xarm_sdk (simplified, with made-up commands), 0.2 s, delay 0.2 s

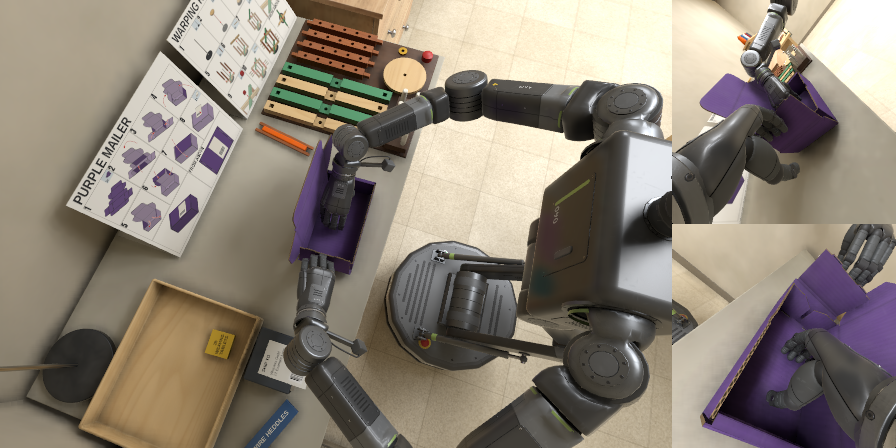R 490 -30 17, 1 0 -100, -3 100 0, 63, tips 16 7 124, 21 87 125, 4 83 125, -13 86 121, -27 87 110. L 485 180 113, 25 -26 -93, -2 96 -28, 55, tips 15 -13 124, 21 -82 125, 3 -84 126, -13 -81 122, -28 -83 109. Base. Camera 400 316 999, 9 -30 -95, -95 -30 0
right.set_servo_cartesian([490.3, -30.4, 16.8, 179.8, 0.4, -178.5])
right.set_gripper_position(554)
right.move_thumb(15.6, 7.4, 124.1)
right.move_index(21.3, 87.3, 125.1)
right.move_middle(4.4, 82.6, 124.7)
right.move_ring(-12.6, 85.9, 121.3)
right.move_little(-27.2, 86.6, 110.0)
left.set_servo_cartesian([484.8, 180.4, 112.8, -163.5, 13.4, -175.0])
left.set_gripper_position(485)
left.move_thumb(14.9, -13.2, 124.3)
left.move_index(21.0, -81.8, 125.3)
left.move_middle(3.5, -84.1, 126.1)
left.move_ring(-12.7, -80.8, 121.6)
left.move_little(-27.9, -83.0, 109.3)
base.move(0.0, 0.0, 0.0)

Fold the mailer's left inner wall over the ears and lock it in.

right.set_servo_cartesian([487.8, -34.5, 1.4, 180.1, 0.1, -178.5])
right.set_gripper_position(535)
right.move_thumb(14.7, 9.9, 124.7)
right.move_index(21.3, 85.2, 125.9)
right.move_middle(4.4, 84.1, 125.5)
right.move_ring(-12.6, 86.0, 121.3)
right.move_little(-27.7, 88.0, 109.6)
left.set_servo_cartesian([492.7, 133.6, 103.3, -165.2, 17.8, -174.5])
left.set_gripper_position(473)
left.move_thumb(15.1, -13.8, 124.2)
left.move_index(21.0, -80.7, 125.4)
left.move_middle(3.4, -83.1, 126.1)
left.move_ring(-12.7, -81.0, 121.6)
left.move_little(-27.8, -83.2, 109.3)
base.move(0.0, 0.1, 0.0)
